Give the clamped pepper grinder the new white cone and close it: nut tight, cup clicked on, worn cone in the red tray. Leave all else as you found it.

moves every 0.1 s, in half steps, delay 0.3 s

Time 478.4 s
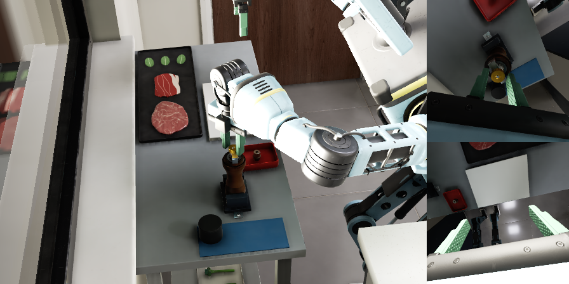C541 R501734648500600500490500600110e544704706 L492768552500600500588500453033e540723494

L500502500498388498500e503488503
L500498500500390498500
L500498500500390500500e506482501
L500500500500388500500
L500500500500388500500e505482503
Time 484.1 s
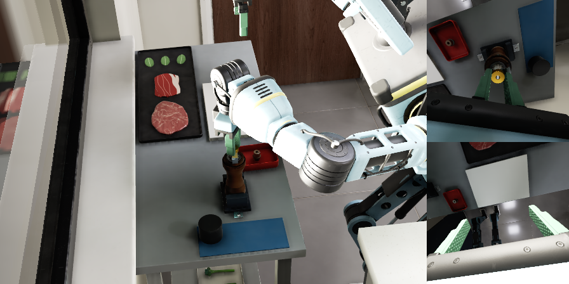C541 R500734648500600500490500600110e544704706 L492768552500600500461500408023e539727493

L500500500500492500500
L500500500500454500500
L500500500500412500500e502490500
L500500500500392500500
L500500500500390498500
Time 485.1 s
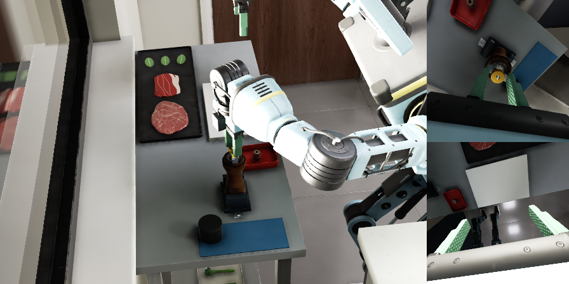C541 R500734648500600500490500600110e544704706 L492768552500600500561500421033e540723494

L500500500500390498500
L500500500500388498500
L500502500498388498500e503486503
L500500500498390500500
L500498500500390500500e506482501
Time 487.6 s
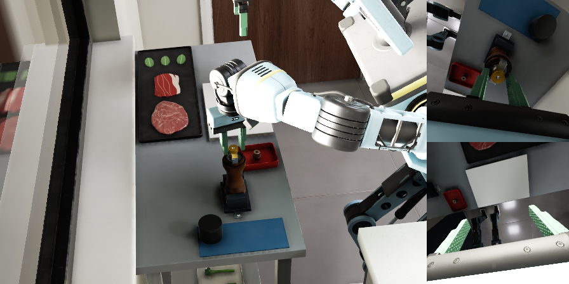C541 R500734648500600500490500600110e544704706 L492768552500600500405500468028e545705498

hold
L500500500500546500500
L500500500502590502500e496514491
L500500500502604502500
L500500500502606500500
L500500500500608500500e496520491
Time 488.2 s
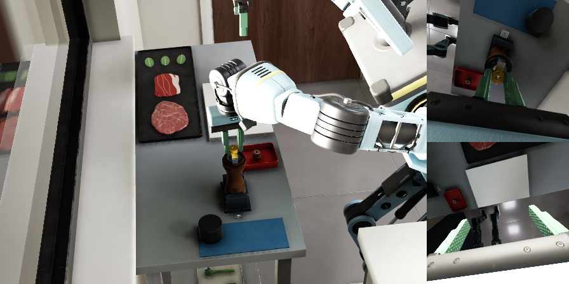C541 R500734648500600500490500600110e544704706 L492768552501600500400501491023e545707498

L500500500502606500500
L500500500502606500500e495516495
L500500500502606500500
L500500500502606502500
L500500500502608502500e497514495
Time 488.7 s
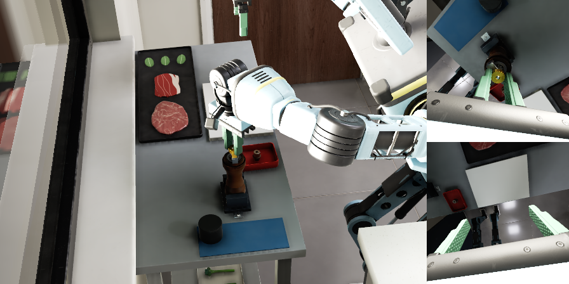C541 R500734648500600500490500600110e544704706 L492768552501600500446500584023e543713496

L500500500502608500500
L500500500502606500500
L500500500502606500500e497514495
L500500500500606500500
L500500500500606500500
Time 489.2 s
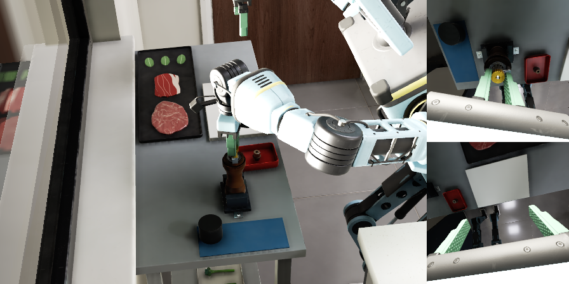C541 R500734648500600500490500600110e544704706 L492768552500600500533500594023e542716495

L500500500500608500500e498510498
L500500500502608500500
L500500500502606500500
L500500498502606500500e499512496
L500500498500606502500
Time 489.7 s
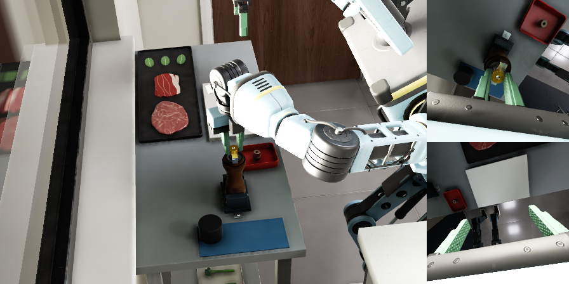C541 R500734648500600500490500600110e544704706 L492768552500600500599500512023e541721494

L500500500500606502500
L500500500502606502500e496510501
L500500500502594500500
L500500498502582500500
L500500498502576500500e501506496
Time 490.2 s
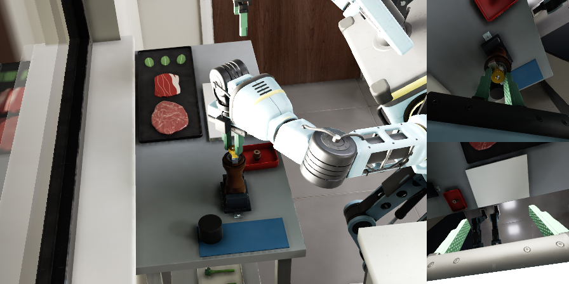C541 R500734648500600500490500600110e544704706 L492768552500600500572499430023e540724494

L500500498502570500500
L500498500500546500500
hold
hold
hold
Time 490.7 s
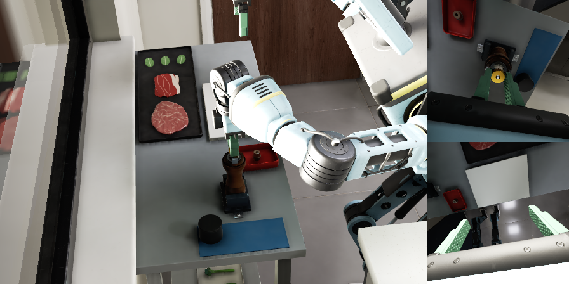C541 R500734648500600500490500600110e544704706 L491768552501600500507500400024e539726494

L502500498500528502500
L502500498502556502500
L500500498500566500500e500500500
L500500500500562500500
L500500500500538500500
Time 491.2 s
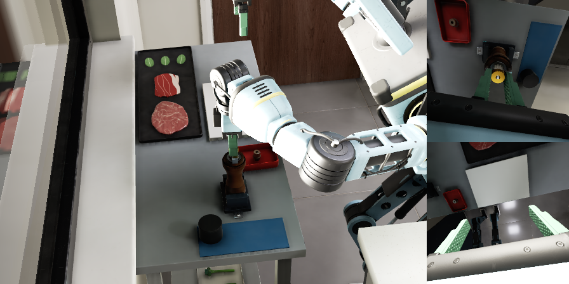C541 R500734648500600500490500600110e544704706 L492768552500600500492500400024e539727494

hold
hold
L500500500500504500516
hold
hold
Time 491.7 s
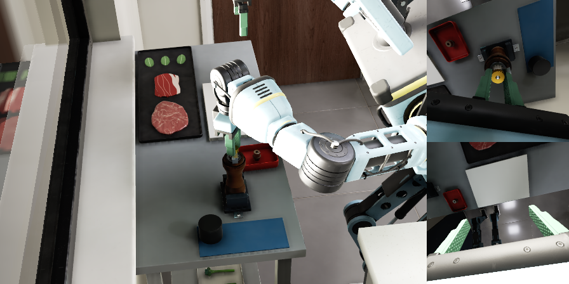C541 R500734648500600500490500600110e544704706 L492768552500600500459500409022e539727494

L500500500
hold
hold
L500482500
L500468500500492500540
L500474500500458500500
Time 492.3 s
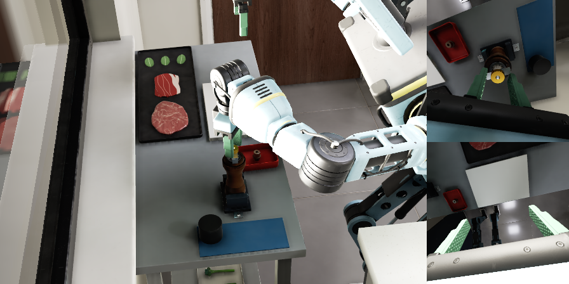C541 R500734648500600500490500600110e544704706 L492768552500600500458500409038e539727494

L500490500500420500500e504484501
L500500500500402500500
L500500500500398498500
L500500500500398498500e502488502
L500500500498400500500
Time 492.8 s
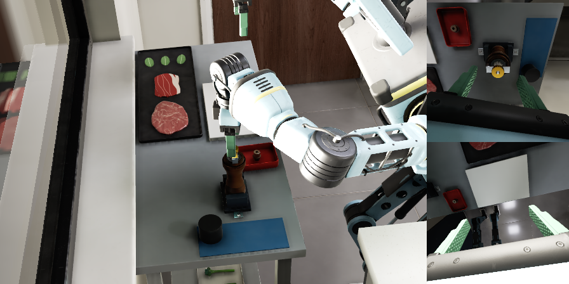C541 R500734648500600500490500600110e544704706 L492764552500600500497500400078e540724494

L500500500498400500500
L497500493500404498500e502490500
L481502463500426500500
L466504429500452500500
L459512413500464500500
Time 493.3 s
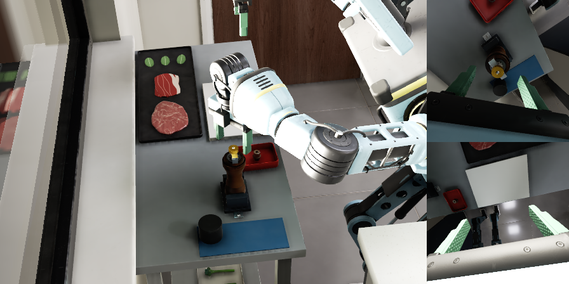C541 R501734648500600500490500600110e544704706 L492764552500600500579500439078e540722494

L457520413500466500500e511510476
L460534420500466500500
L465546427500466500500
L470564438498466500500
L477578454498466500500
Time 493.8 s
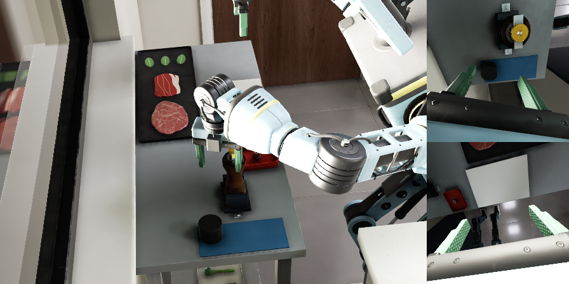C541 R500734648500600500490500600110e544704706 L481768531500600500598500482078e544724487

L486590470500466500500e501536488
L491588484500468502500e500532492
L497554493500480502500
L500518498
hold
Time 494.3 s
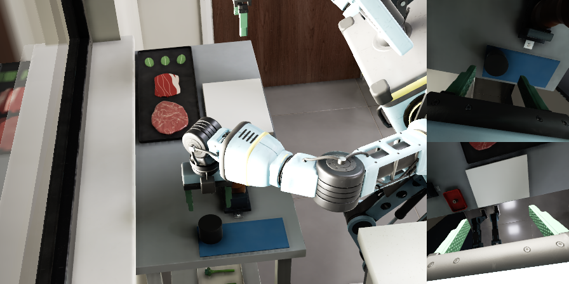C541 R500734648500600500490500600110e544704706 L476789519501600500599499514078e544733484

hold
L500518500
L500538500
L500546498
L500544498
